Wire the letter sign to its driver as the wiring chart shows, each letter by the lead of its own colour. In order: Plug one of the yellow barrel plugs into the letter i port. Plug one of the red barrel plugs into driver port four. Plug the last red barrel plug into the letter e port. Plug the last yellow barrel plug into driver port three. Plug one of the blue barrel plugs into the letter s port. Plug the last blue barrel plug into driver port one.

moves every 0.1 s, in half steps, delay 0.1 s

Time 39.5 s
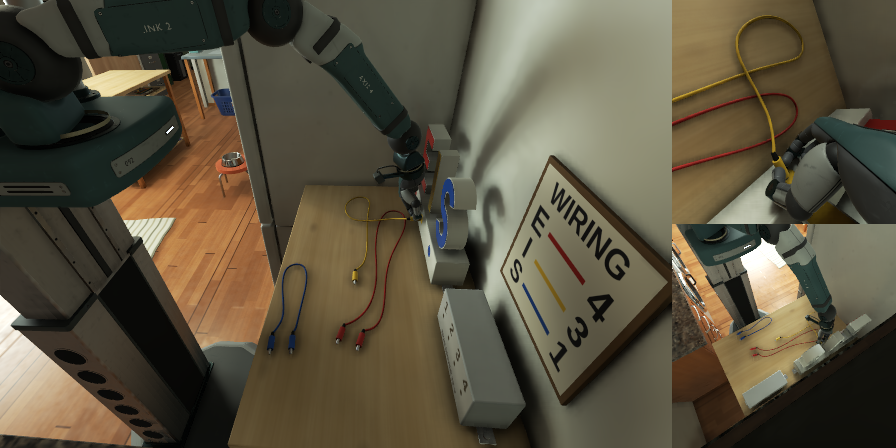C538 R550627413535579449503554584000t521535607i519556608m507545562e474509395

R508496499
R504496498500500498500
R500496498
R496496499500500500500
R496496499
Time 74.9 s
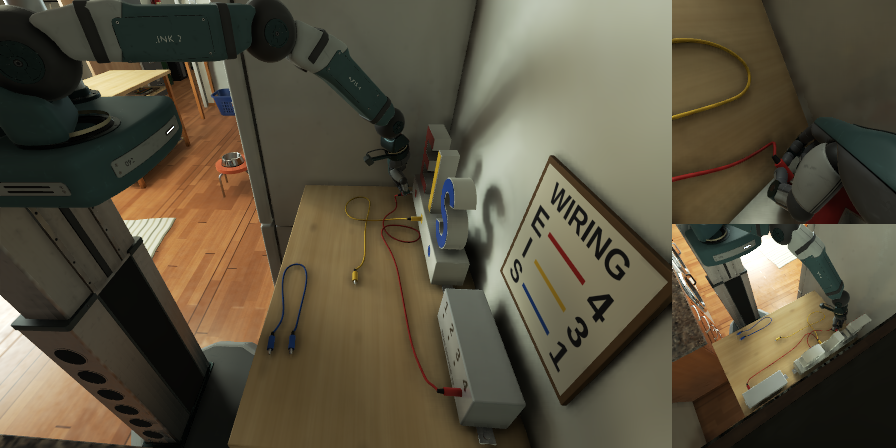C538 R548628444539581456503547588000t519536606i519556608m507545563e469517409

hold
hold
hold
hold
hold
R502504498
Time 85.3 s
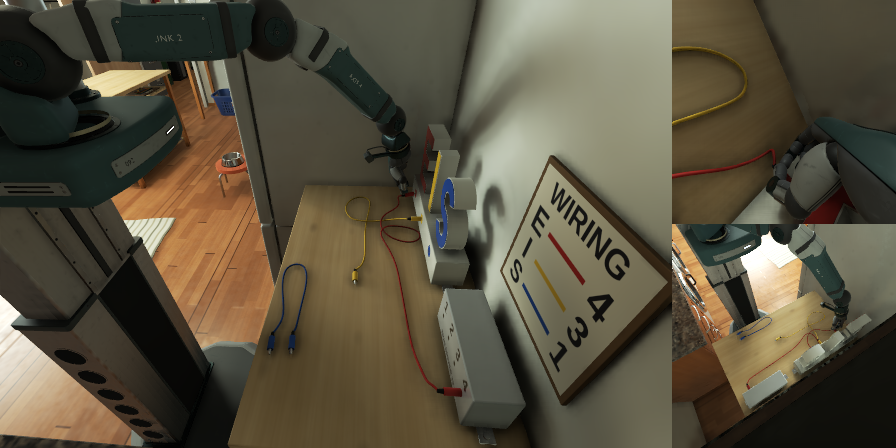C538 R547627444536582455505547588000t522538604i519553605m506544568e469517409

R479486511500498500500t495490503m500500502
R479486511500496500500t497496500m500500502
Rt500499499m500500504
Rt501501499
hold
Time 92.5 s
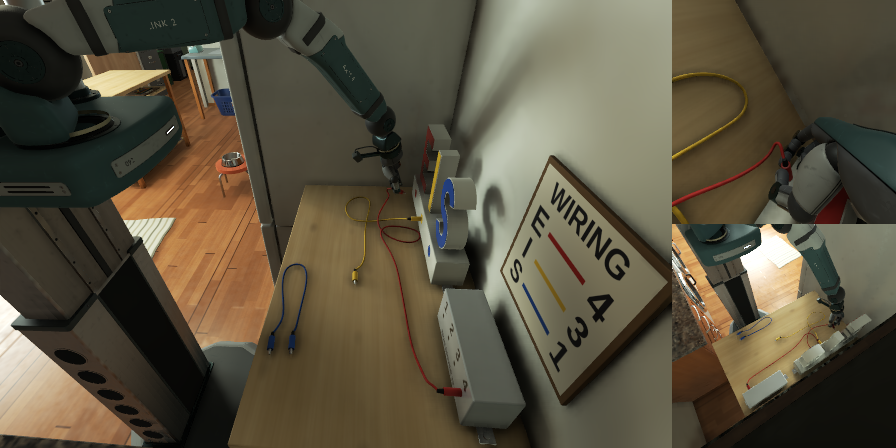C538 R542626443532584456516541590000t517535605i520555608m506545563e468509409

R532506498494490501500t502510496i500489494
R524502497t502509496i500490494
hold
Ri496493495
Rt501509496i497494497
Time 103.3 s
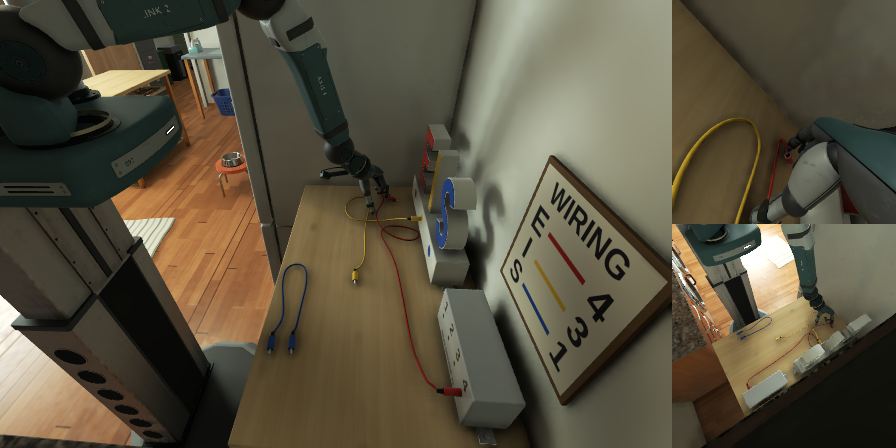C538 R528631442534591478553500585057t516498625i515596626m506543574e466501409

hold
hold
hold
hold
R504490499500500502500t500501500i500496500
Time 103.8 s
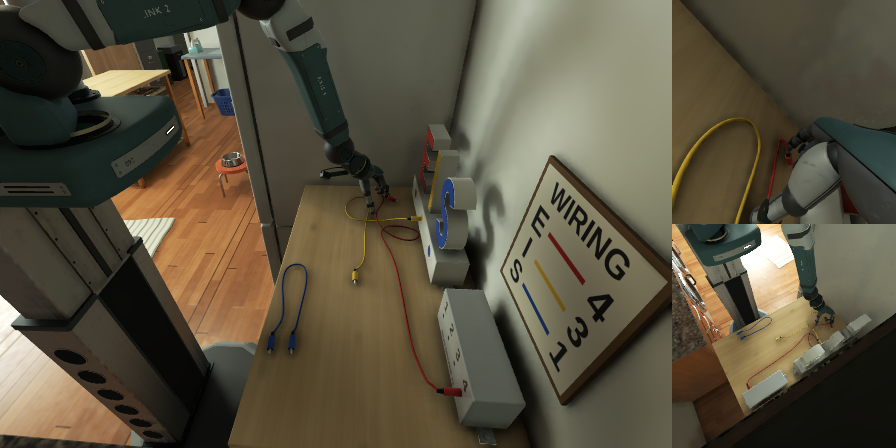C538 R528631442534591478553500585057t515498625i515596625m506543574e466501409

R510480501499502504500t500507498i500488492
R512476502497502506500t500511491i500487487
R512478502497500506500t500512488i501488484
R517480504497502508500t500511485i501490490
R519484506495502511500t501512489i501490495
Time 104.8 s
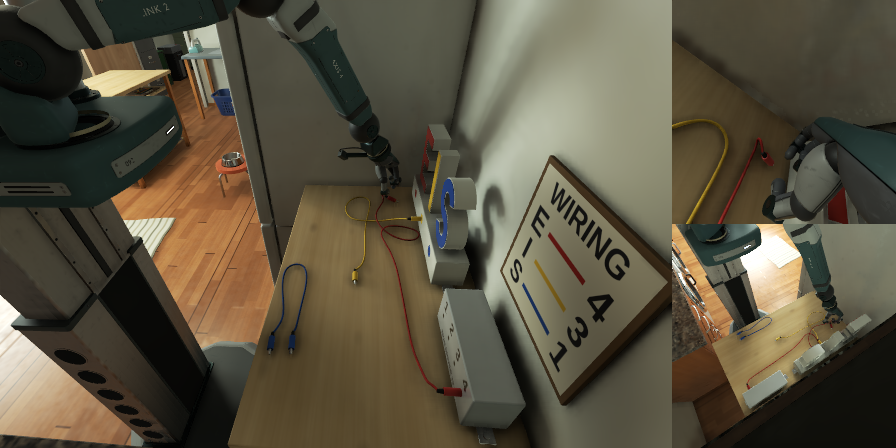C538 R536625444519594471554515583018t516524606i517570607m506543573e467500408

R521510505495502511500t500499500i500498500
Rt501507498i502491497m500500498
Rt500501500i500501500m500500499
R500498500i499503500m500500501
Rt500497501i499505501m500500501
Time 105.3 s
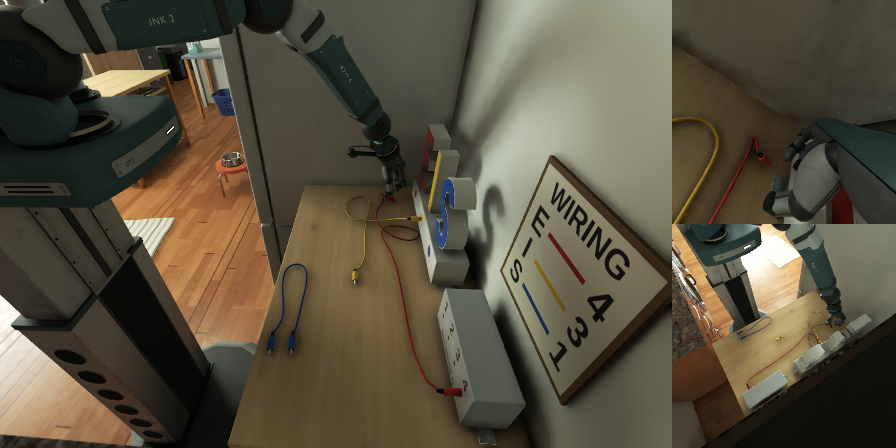C538 R540627445512594467554521581014t517526606i518567607m506544573e468506408

hold
hold
R495514507504506499500
R491528511508510499500
R491532511506508499500
R493528509504504499500
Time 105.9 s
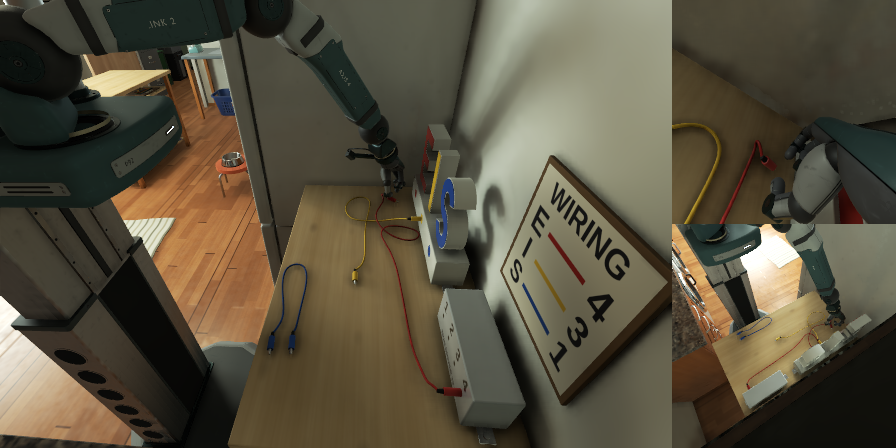C538 R539629446512594469557519580017t517524607i517570607m506544574e468508409

R497522504
R498518500502502500500
hold
hold
hold
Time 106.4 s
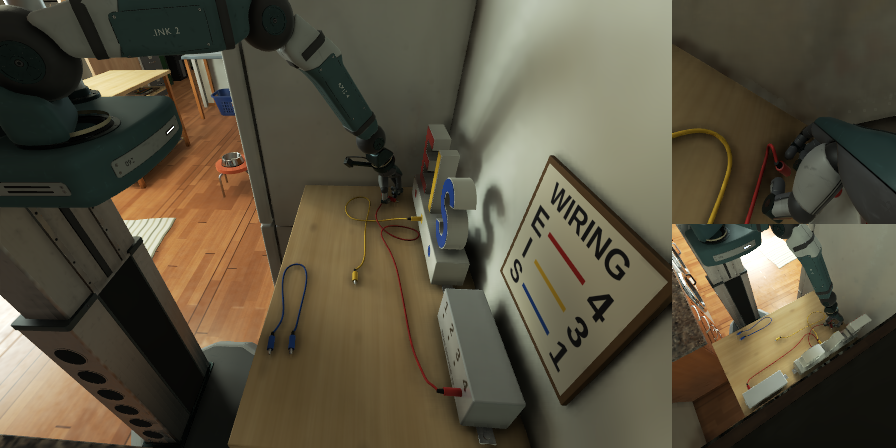C538 R538635448511595472560517579018t517524607i517570607m506544574e468513410

Rt501505500i501495500
hold
Ri500495500
R500500500t500502500i500495500
Ri500495500
Rt500502500i501495500
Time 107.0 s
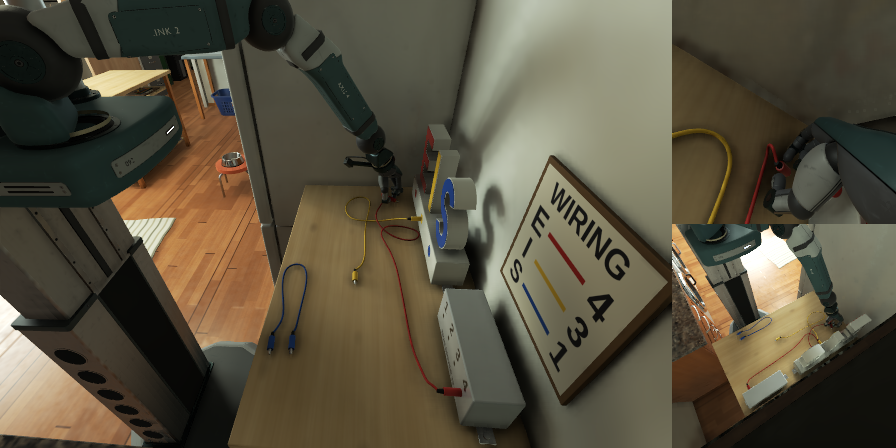C538 R538635448511595472560516579010t518529607i518565608m506544574e468513410

Rt500503500i501495500
Rt500504500i501495500
Rt500504500i500495500
Rt500500499i500499499
Rt501503497i501497497m500500498
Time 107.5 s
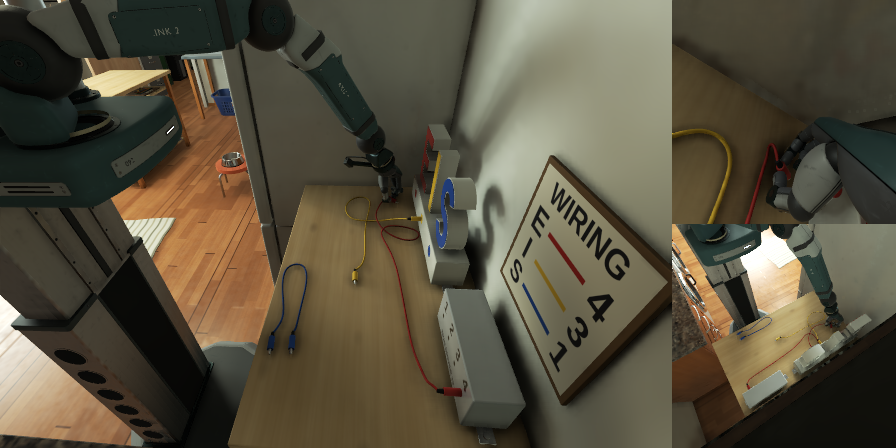C538 R538635448511595472560516579003t517533607i519557608m506544574e468513410

Rt501506496i501494495m500500497
Rt501507496i501493496m500500497
Rt500507498i501492497m500500497
Rm500500497
Ri502492496m500500497
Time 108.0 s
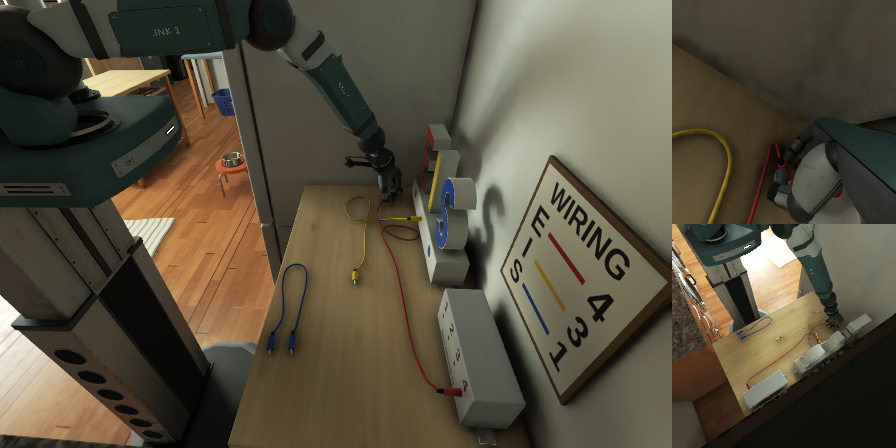C538 R538635448511595472560516579001t518535605i519557607m506544571e468513410

Ri502492495m500500497
R500498500t501508496i502490494m500500497
R500486500t501514493i502485490m500500497
R500474500500498500500m500500497
R502462498494490499500t502516492i503483489
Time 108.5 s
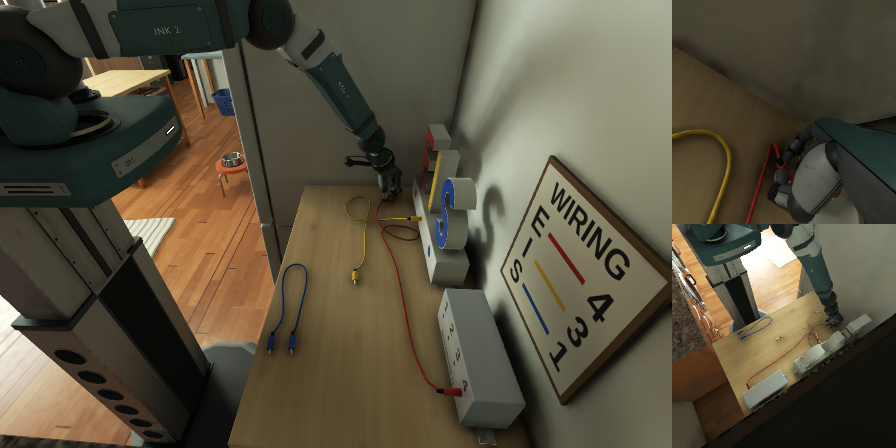C538 R538634448511595472560516579000t518535605i519556608m506544566e468512410

R503456496490482497500m500501498
R506464497487476496500
R503478496483472496500
R503490496483470496500
R505496495483470496500
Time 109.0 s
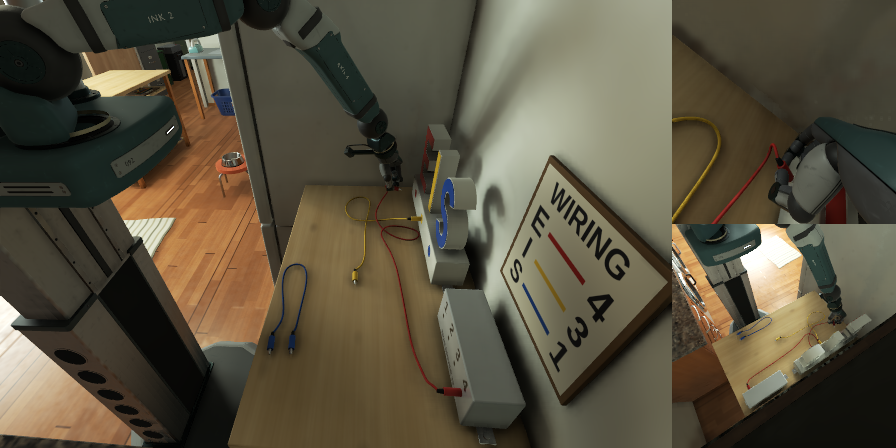C538 R539625447520592465545523586000t517535605i519556608m506545563e467504409

R505500495483470496500
R505502495485470496500
R505504495485470496500
R503506494485470496500
R507512493485470496500
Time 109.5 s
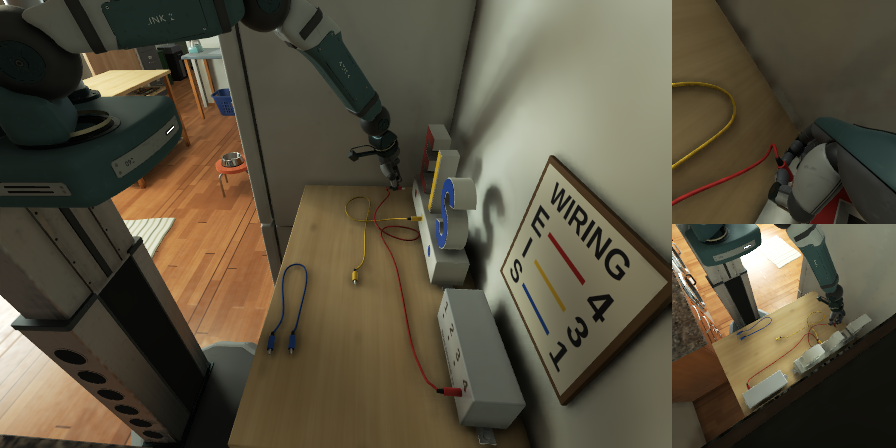C538 R541625446533585460523534591000t517535605i519556608m506545563e467506410

R511516493486472498500
R523512493490482499500
R532506496496492499500
R522502497
hold
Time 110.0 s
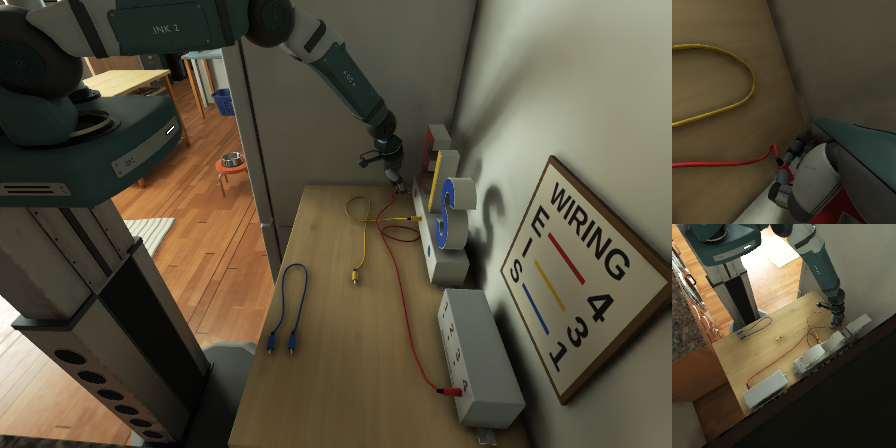C538 R547628444545579458504545589000t517535605i519556608m506545563e468512409

R500500498500500500500
hold
hold
Rt502515493i504483488
R500498500
hold
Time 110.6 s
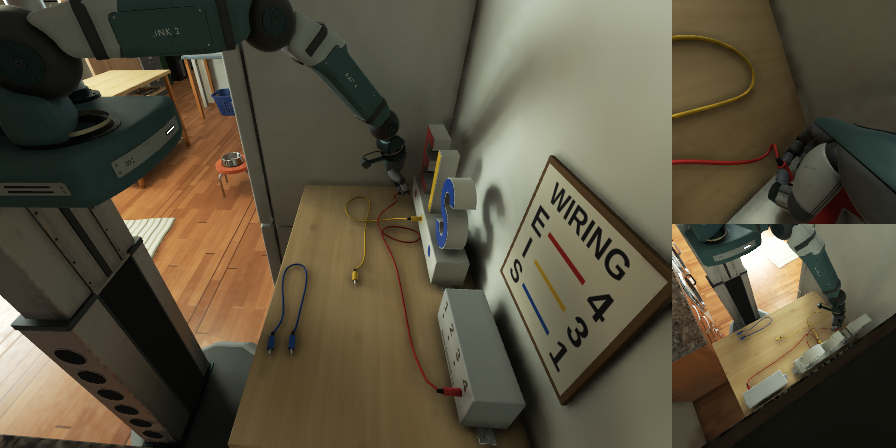C538 R548628444545579458503545589000t517535605i519555608m506545563e468513409

R502502500
R504504498
R507506495
R507504495
R508502497500500500500
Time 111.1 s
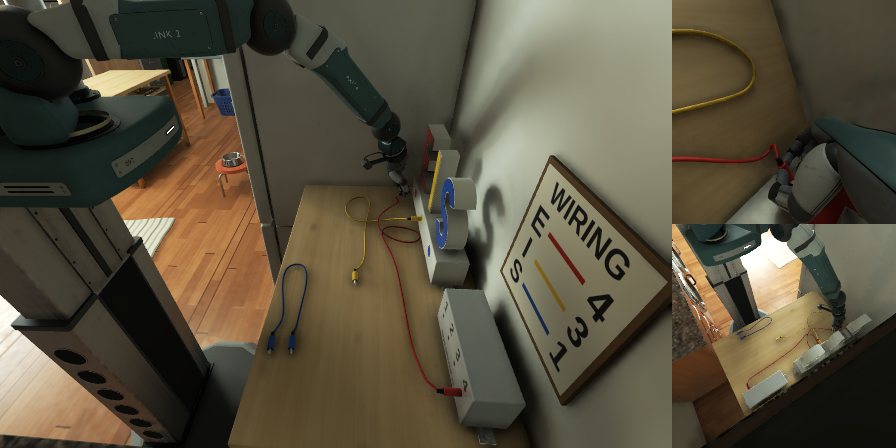C538 R549629443545579458504545589000t517535605i519555608m506545563e469515408

R510500499
R510500499
R508500499
R510498501500500500500
R515496504
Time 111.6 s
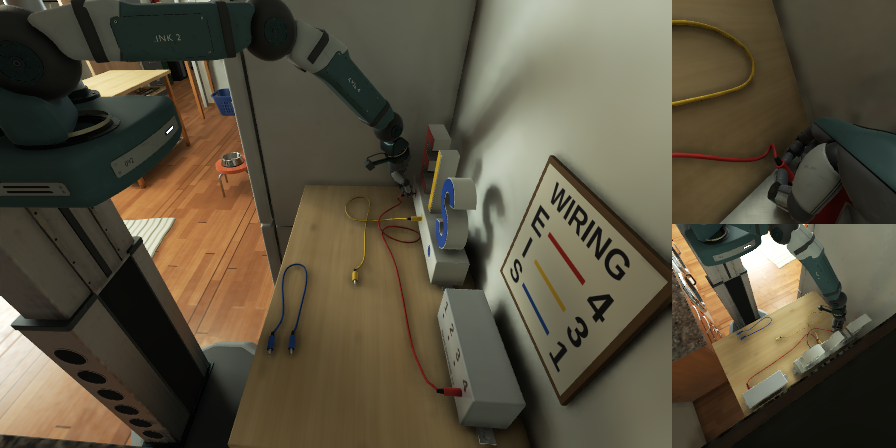C538 R550629443545579458504546589000t518535605i519555608m506545563e469517408

R515494506
hold
hold
hold
R510498501t500517492i504481485
R510498503t501522488i506478481
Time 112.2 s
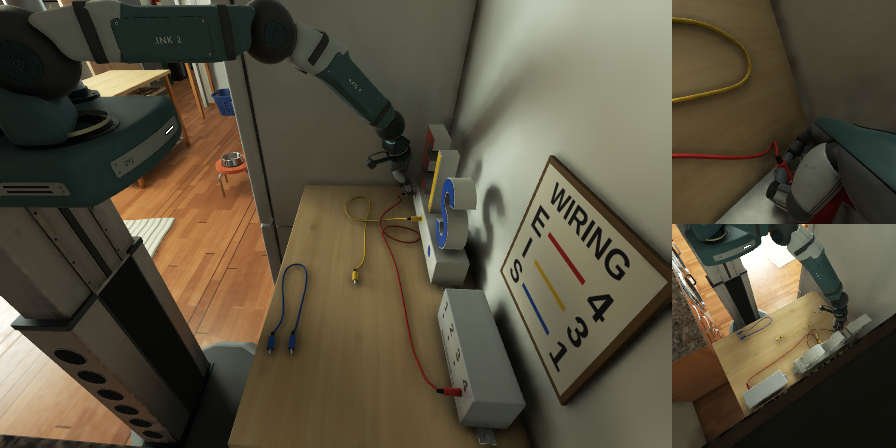C538 R551628444545579458503546589000t520535605i519555608m506545563e469518408

R512498502500500500500
R514498500i506477481
R516496500
hold
R516496500t501523485i505478483
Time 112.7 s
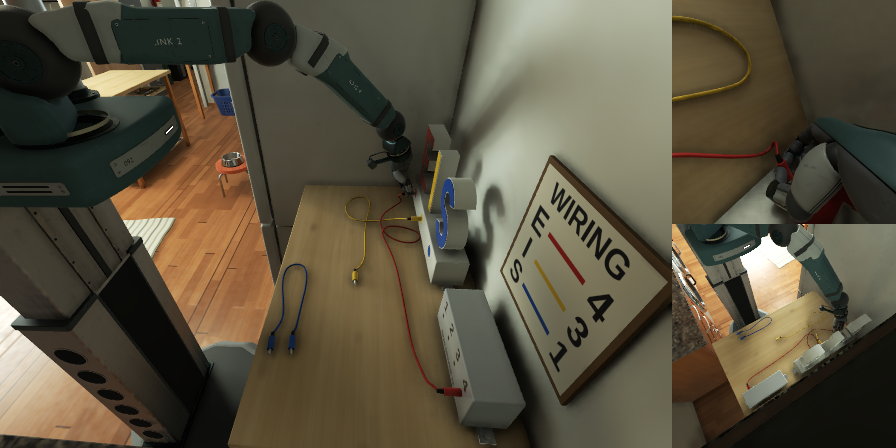C538 R551628444544579457503546589000t520536605i519555607m506545563e469519408

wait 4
R514494500
R516494500
R518494500
R520494499
hold
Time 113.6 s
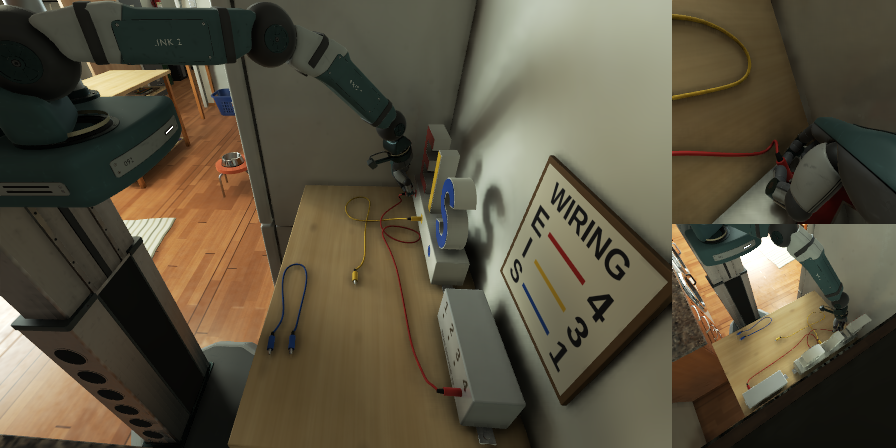C538 R552628443544579457503546589000t522537604i519556607m506545563e469519408

R520494499
hold
hold
R516492500
R514490500
R514490500
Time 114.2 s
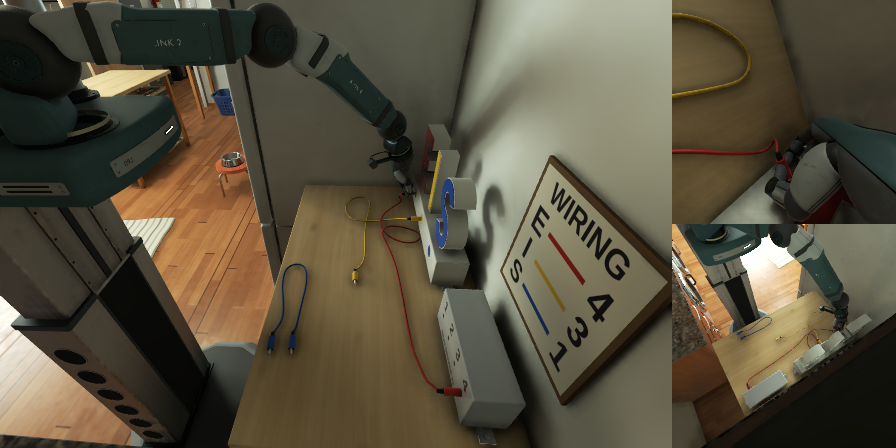C538 R552628443545579457503546589000t523537604i519556607m506545563e469520408

R516488500
R518488500
R520490499
R520490499502502498500
hold
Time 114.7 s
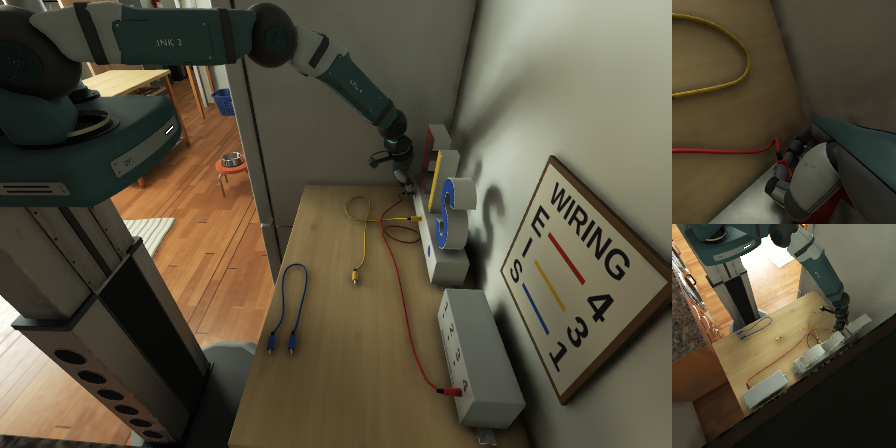C538 R552628443544579457503547588000t523537604i519556608m506545563e469520408

hold
R518490498
R516488498
R516488496
R518488496
R522488497
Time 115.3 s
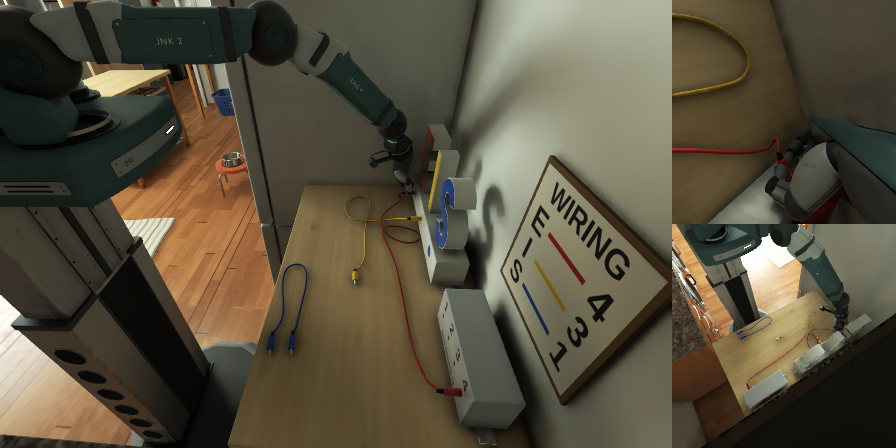C538 R552628443544579457503546589000t523538604i519557608m506545563e469519408

R524488497
R518492498502504500500
R518490498
R518490498502502498500
hold
hold
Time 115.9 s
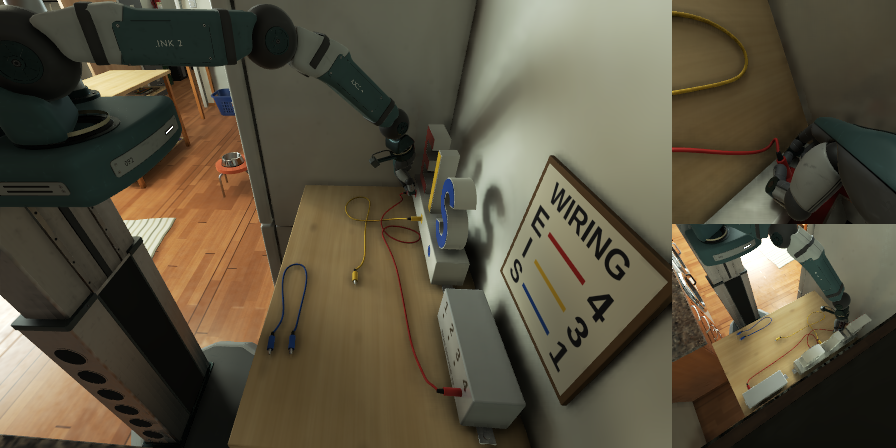C538 R553628443544579457504546589000t522538604i519557608m506545563e469520407

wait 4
R520492497
R524492497
hold
hold
R516492498
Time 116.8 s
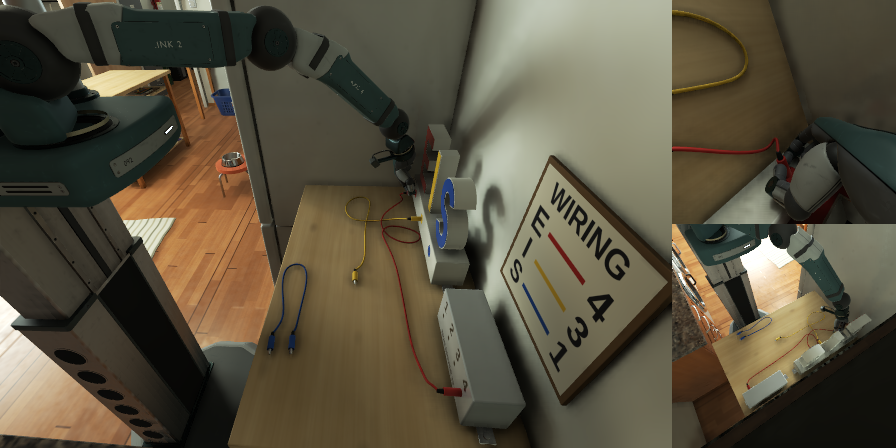C538 R553628443544579457503546588000t523538604i519557608m506545563e469521407

R508494499
R502498500502500498500
R498498498
R498498498
hold
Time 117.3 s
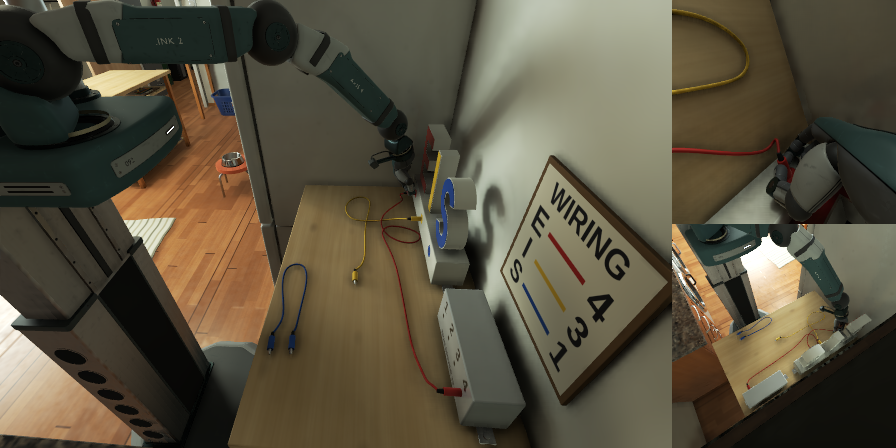C538 R553628443545579458504546589000t521538604i519557608m506545563e469518408

hold
R500498500t500511494i503486492
Rt501500500i500499500
R502498498t500498500i500502500
R502500498t500496500i500504500
Rt499492502i500509499m500499503
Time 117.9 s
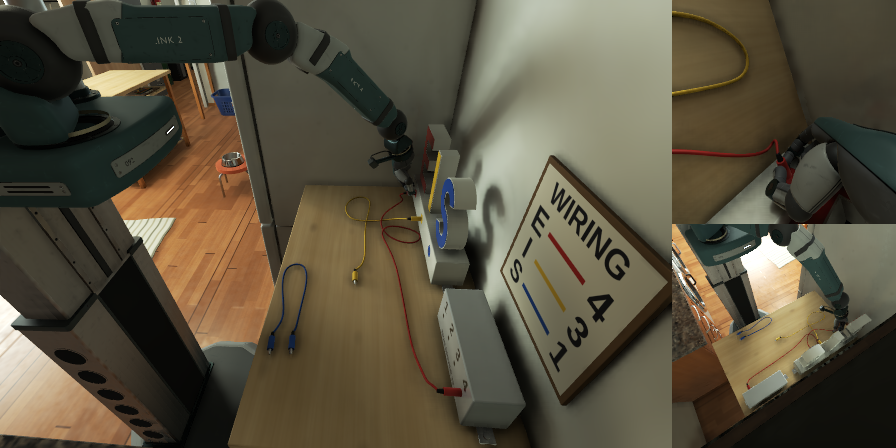C538 R553627443545579458504546589001t521536605i518559609m506545563e469518408

Rt497490503i499508499m500499507
Rt497496501i499505499m500498507
Ri500500499m500500506
Ri500499500m500500505
Ri500499500
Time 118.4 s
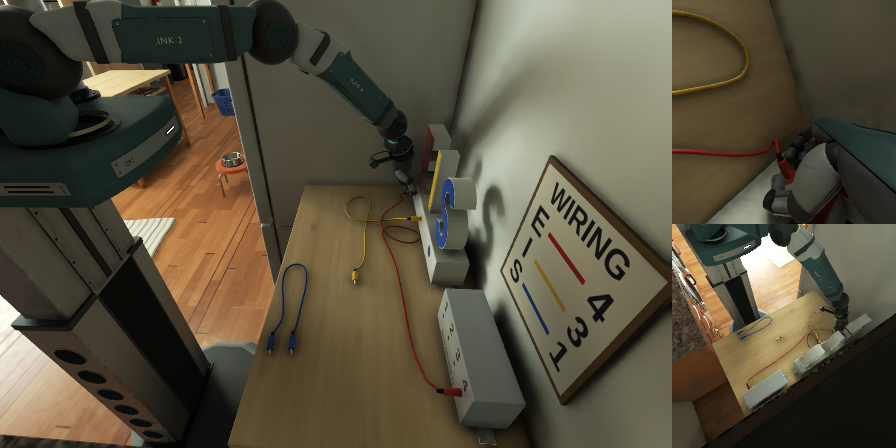C538 R553628443545579458504546589012t518528606i518566608m506543571e469518408

R487488506500498500500
R462464517500494500500
R445452509498494502500
R441456479497496504500
R451470448495500505500
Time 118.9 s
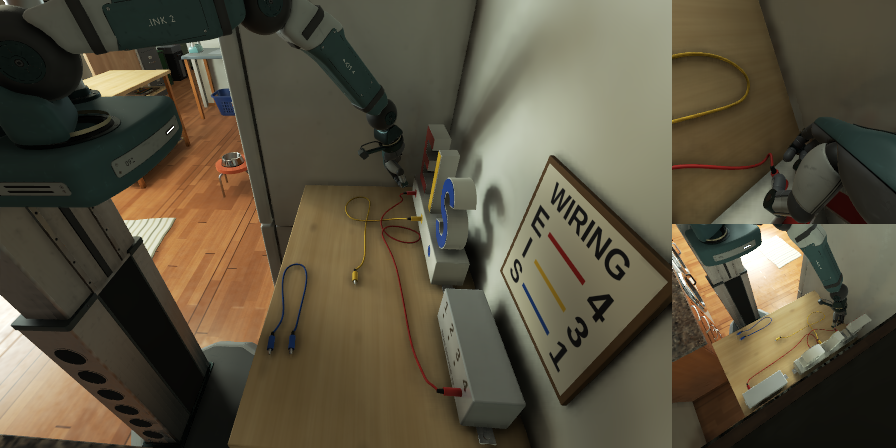C538 R544620444546579459500546589011t518528606i517566608m506543574e467507409

R468486422495504507500
R480496408493508509500
R488502405493510511500
R501514417493508509500
R522528439497508506500
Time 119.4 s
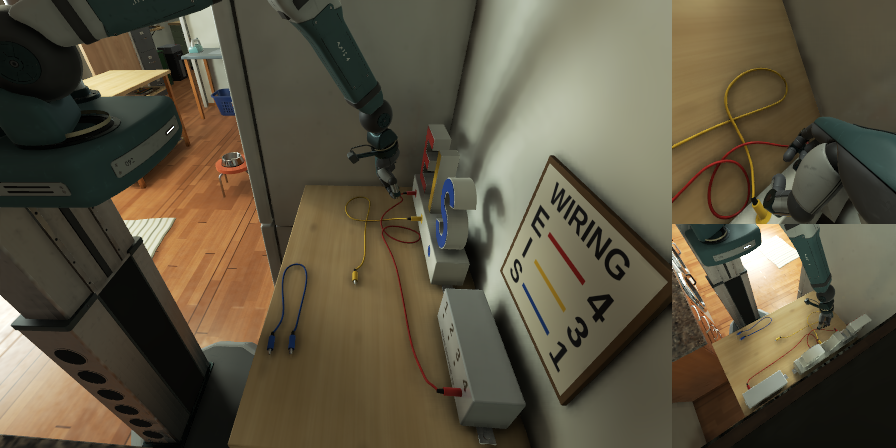C538 R537618422538579452502551586011t518528606i517566608m506543574e468493402

R533536459499508504500
R531534474
R524528481500504500500
R516520486
R509512491
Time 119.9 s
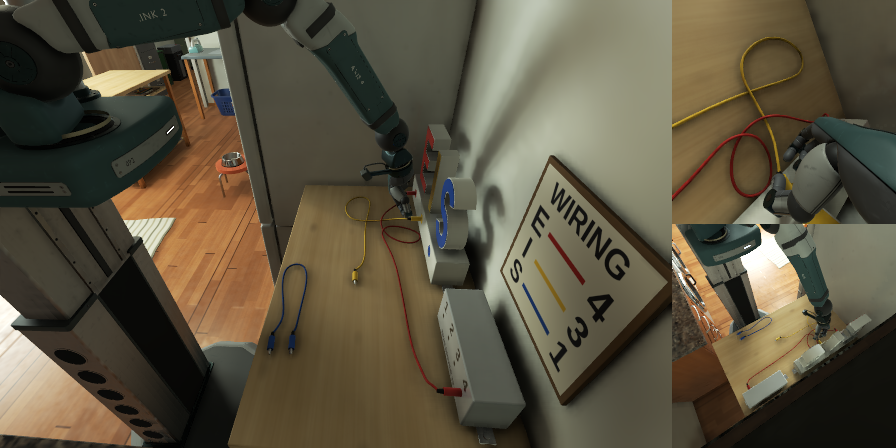C538 R544626413533579449505552585011t518528606i517566608m506543574e472502397

R503504496
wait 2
R500500500
Rt500504500i501495500
hold
Rt500504500i501495500
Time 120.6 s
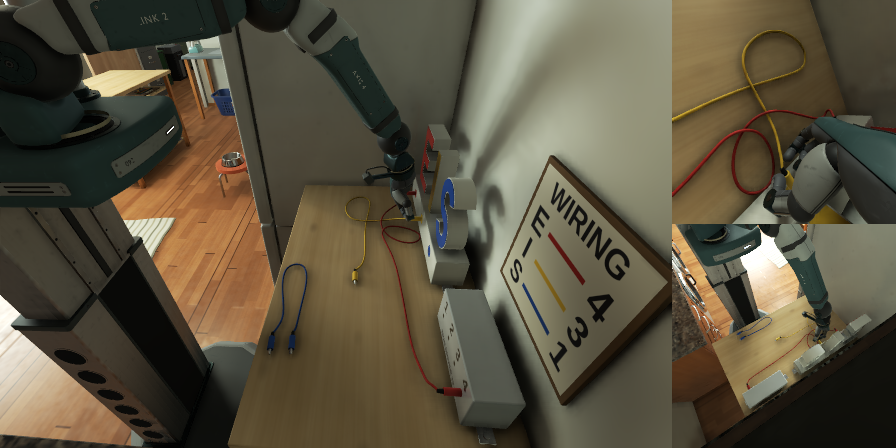C538 R545627413534579449505552585011t518528606i517566608m506543574e473504396

Ri500495500
Rt500502500i500495500
Rt500502500i500495500
Rt500503500i501495500
Rt500503500i501495500
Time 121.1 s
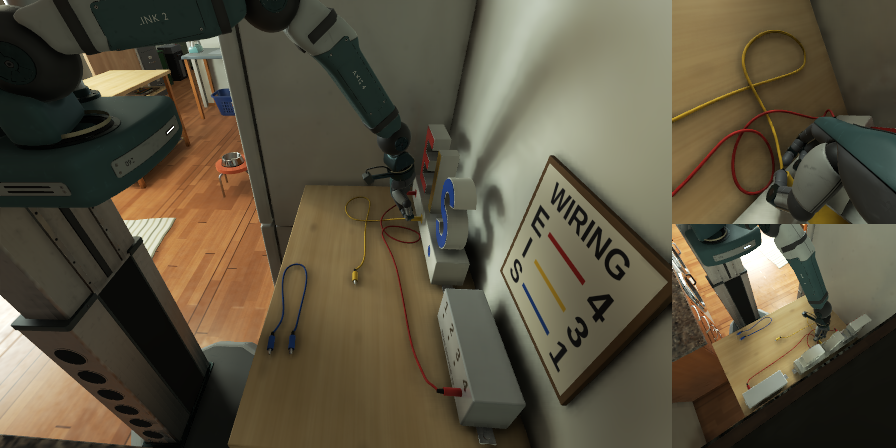C538 R545627413534579449505552585001t518534606i518557608m506543574e473504396

Rt500498500i501494499
Ri501494499
Rt500502499i500497498
Rt500506498i500496497m500500499
R502498500t500507498m500500497
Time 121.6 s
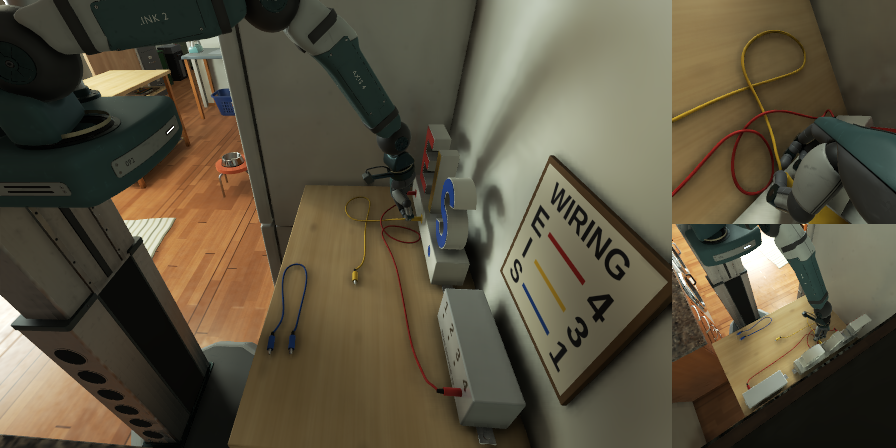C538 R545627413534579449505552585000t518533607i519552609m506543574e473504396

R506498499500500500500t500506497i501495497
R510498501t500507497i501494497m500500497
R512496500m500500497
R516496500t500508497i501493496m500500497
R518496500t500508496m500500497
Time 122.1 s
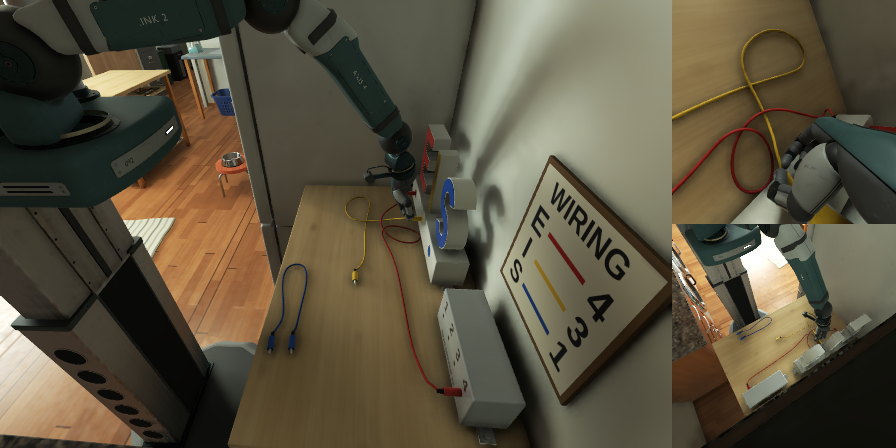C538 R545627413533579449505553585000t519535606i519552608m507543570e473505396

R516496500t499509496i502492495
Ri502491494m500501498
R514496498t499510495m500501498
hold
Rt499510495i501489494m500500498
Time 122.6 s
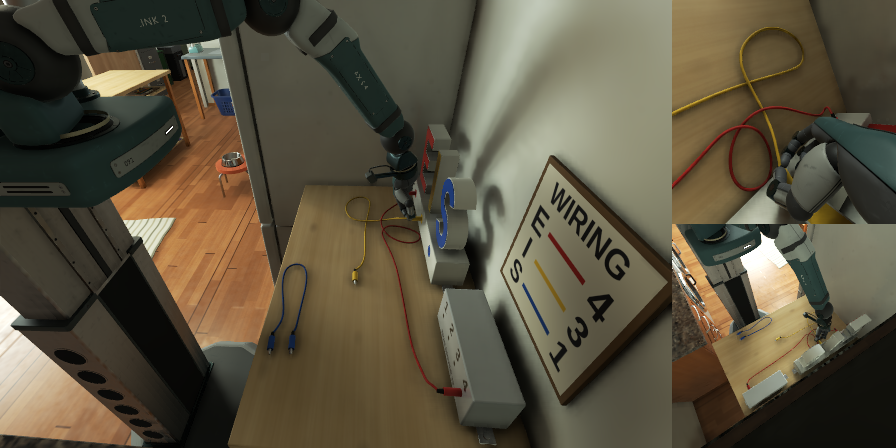C538 R546627412533579449505553585000t520536606i520553608m507544566e473506396

R514496500
R518496500t500511494i502488493
R520494499
hold
R520492499502502498500m500501499
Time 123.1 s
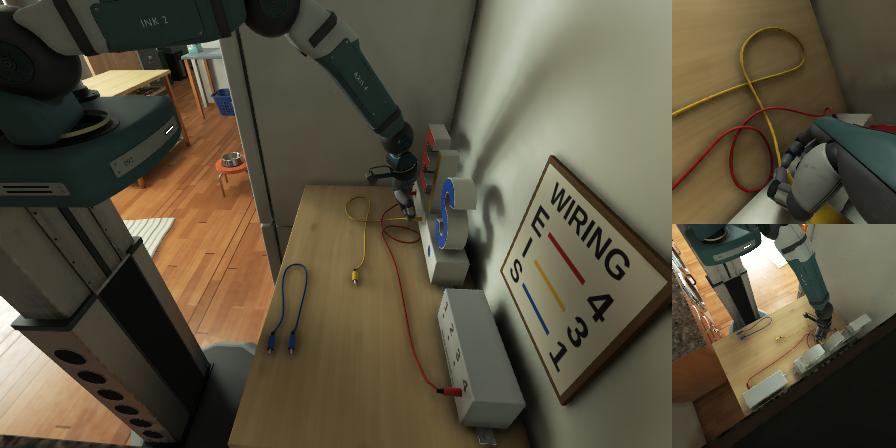C538 R546627413533579449505553585000t519536606i519553608m507544564e473506396

hold
hold
R514494498
R508496499
R502498500
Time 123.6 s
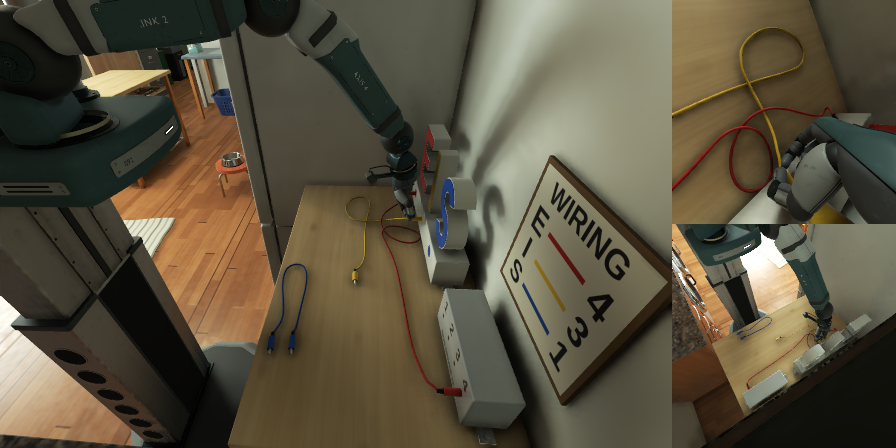C538 R546627413533579449505553585000t519536606i519553608m507545563e473506396

R498500500500498500500
R496500501
hold
Rt500508496i502491494
Rt500510495i502490493
hold
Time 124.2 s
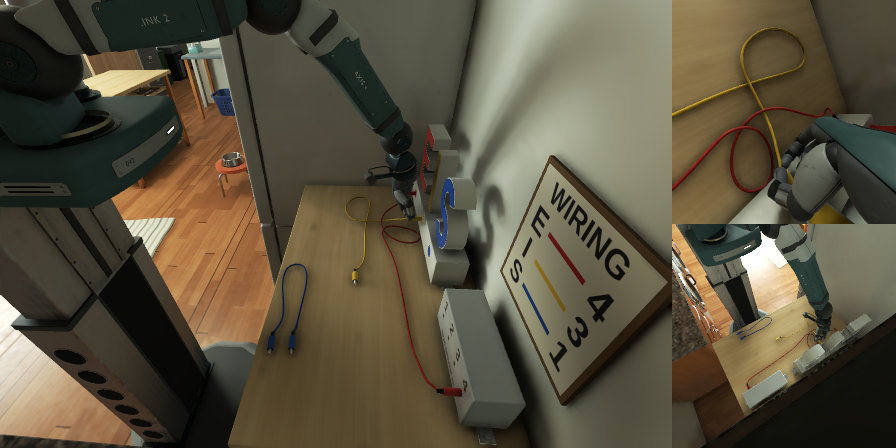C538 R546627413533579449505553585000t519536606i519552609m507545563e473505396

Rt500506497i501495496m500499502
Rt499498499i499505498m500499506
Rt498492500i498513499m500498508
Rt499491502i498513500m500499508
Rt499493501i498510500m499500506
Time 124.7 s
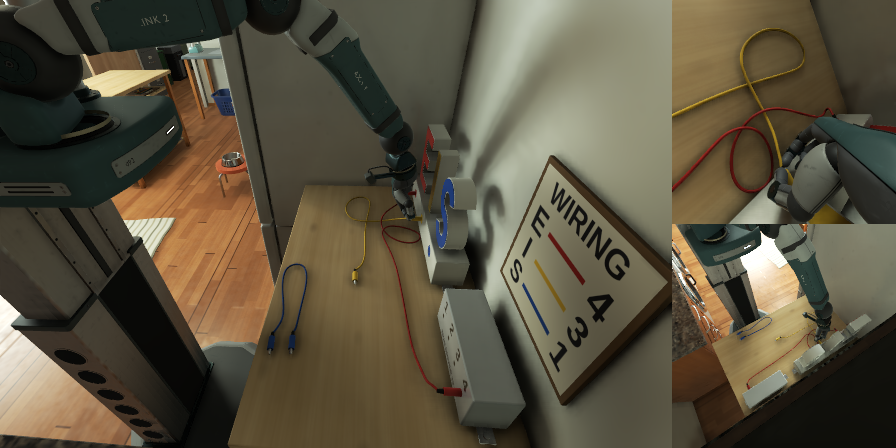C538 R546627413533579449505553585000t518536606i519555608m507544567e473505396

Rt500498500i499503500
hold
hold
Ri500499500
R498496500
R487484510500498500500
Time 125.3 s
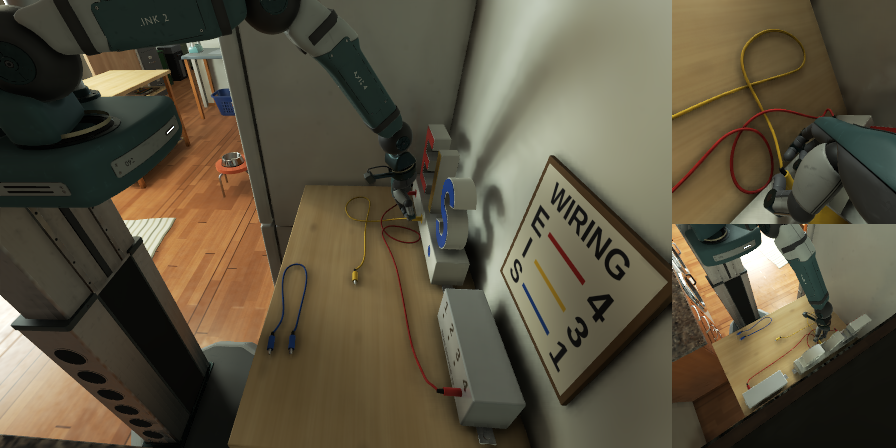C538 R545627413533579449505553585012t518528606i517566608m506543574e473505396

R472470520500496500500
R464464519500494500500
R463468511
R478482505500498500500
R494494501
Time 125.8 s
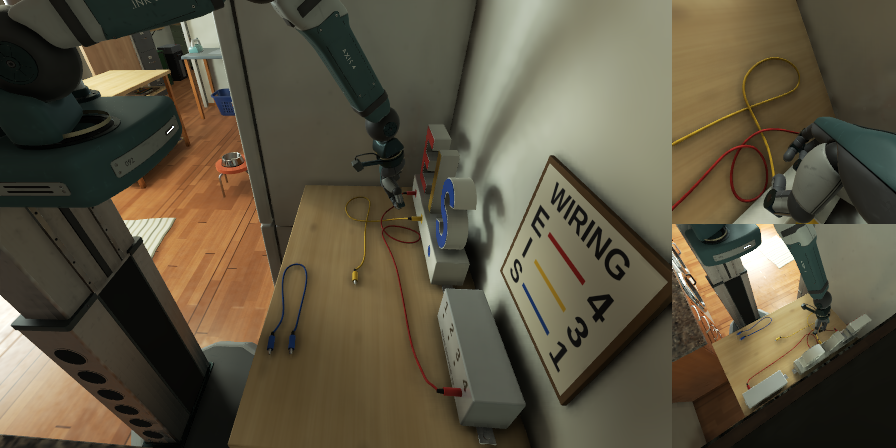C538 R538620416536579450502553585012t517528606i517566608m506543574e470495398

hold
hold
R487502477505514495500
R472504453511528493500
R467502446513532492500
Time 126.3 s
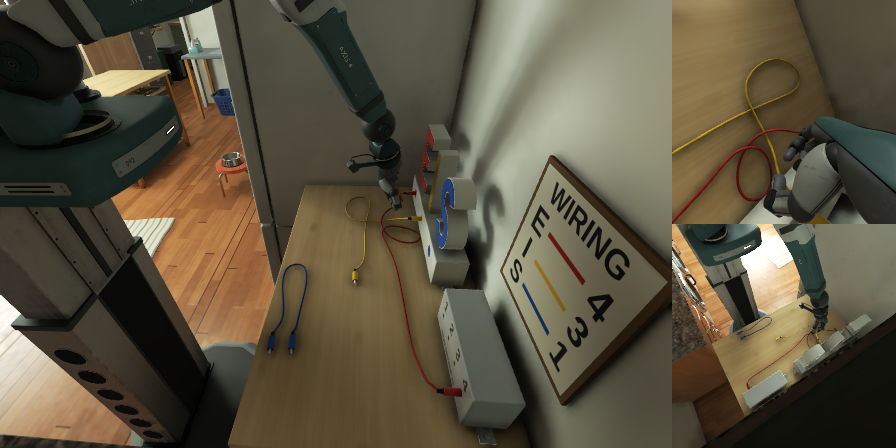C538 R536620415535579450506551586012t517528606i517566608m506543574e469493397

R469502446513532492500
R469504448513532490500
R471504447513532490500
R471504445513532492500
R471504445513532492500
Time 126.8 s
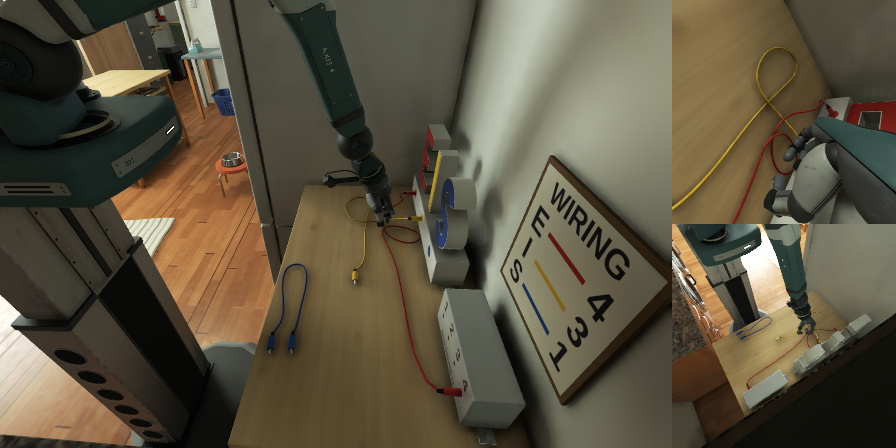C538 R526621399525584451539537584012t517528606i517566608m506543574e469486390

R469504446515532490500
R469506446515532490500
R471506447515532492500
R471508447513530492500
R471510447513530490500
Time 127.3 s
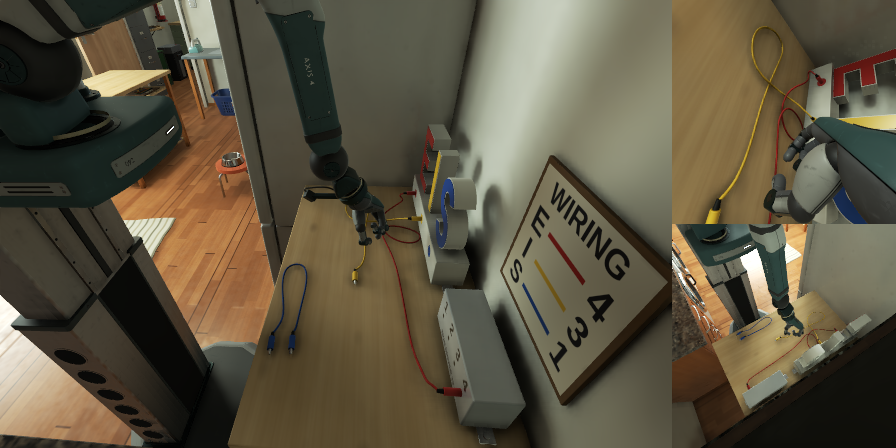C538 R519623386519588456564523574012t517528606i517566608m506543574e470483382

R471512447515532490500
R471518447515532490500
R471524447515530490500
R471524449513530490500
R474524455513526490500
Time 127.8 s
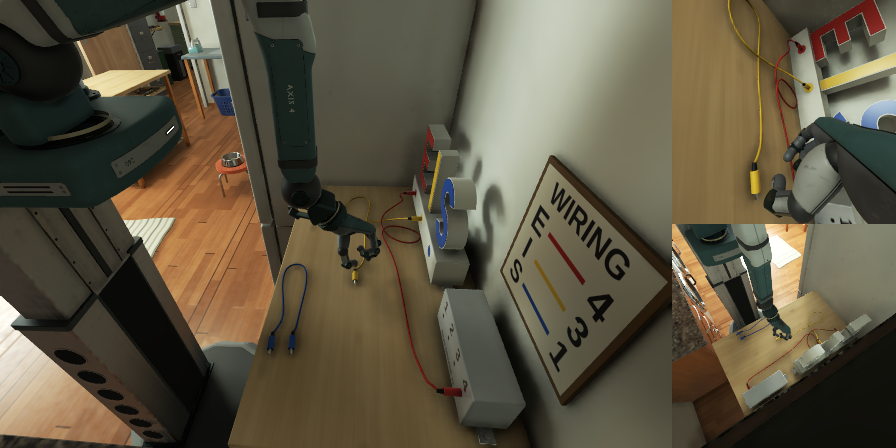C538 R510628371515592465586505551012t517528606i517566608m506543574e473487373

R484514472507516493500
R494504489
hold
hold
R501514510500496500500t499496500i499504500
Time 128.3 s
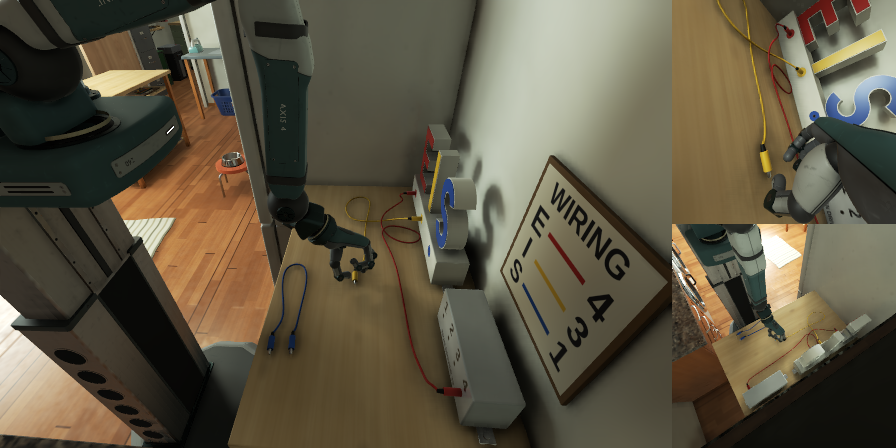C538 R507630367516593468591500542012t517528606i517566608m506543574e474492368

R501528522500494500500
R501530520i500503500
R499524510500498500500
R501512504
R498504502
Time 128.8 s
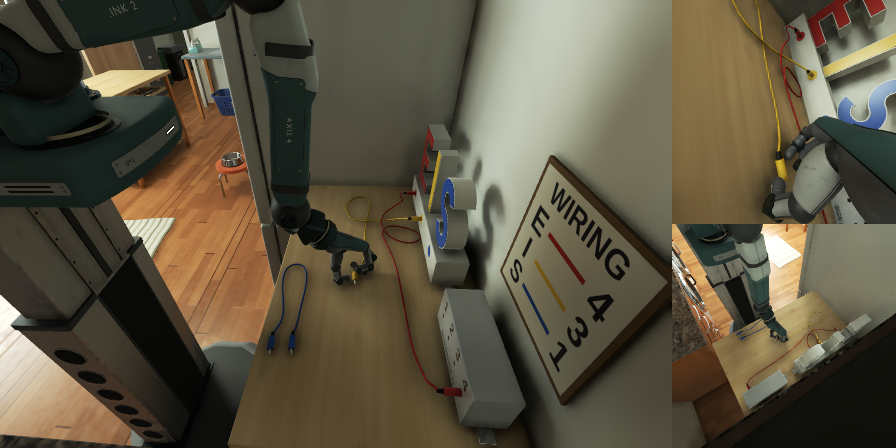C538 R507636370517593468589500545017t517524606i517570608m506544574e476497371

hold
hold
Rt501505500i500495500
hold
hold
